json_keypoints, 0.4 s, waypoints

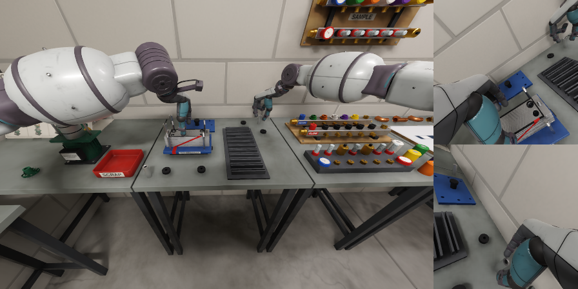R 990 -260 870, 0 0 -100, 82 57 0, 18, tips 21 31 153, 23 84 155, 8 54 93. L 772 111 940, 1 1 -100, -100 1 -1, 60, tips 21 -17 153, 30 -98 154, 5 -98 155. Base. Head -1 37. Camera 269 -2 1228, 79 -2 -61, -2 -100 0
{"right": {"points": [990.2, -259.4, 990.4, 974.3, -270.4, 870.5, 1005.5, -249.0, 870.3], "thumb": [21.5, 31.0, 153.3], "index": [22.7, 84.1, 154.8], "middle": [8.1, 54.5, 92.6]}, "left": {"points": [770.7, 109.8, 1060.1, 731.5, 111.3, 939.8, 811.8, 110.8, 940.4], "thumb": [20.6, -17.4, 153.0], "index": [29.6, -97.9, 154.4], "middle": [5.3, -98.1, 154.8]}, "base": [0.0, 0.0, 0.000], "head": [-0.025, 0.654]}

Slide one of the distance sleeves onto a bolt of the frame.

{"right": {"points": [989.6, -259.6, 990.0, 977.7, -267.8, 870.0, 1000.9, -251.9, 869.9], "thumb": [21.5, 37.4, 153.3], "index": [23.5, 76.0, 154.8], "middle": [8.0, 54.6, 92.6]}, "left": {"points": [720.7, 170.7, 1100.1, 669.3, 175.8, 979.9, 773.0, 168.4, 980.3], "thumb": [21.6, -5.6, 153.0], "index": [29.6, -110.1, 154.4], "middle": [5.3, -109.9, 154.7]}, "base": [0.0, 0.1, 0.000], "head": [-0.026, 0.654]}
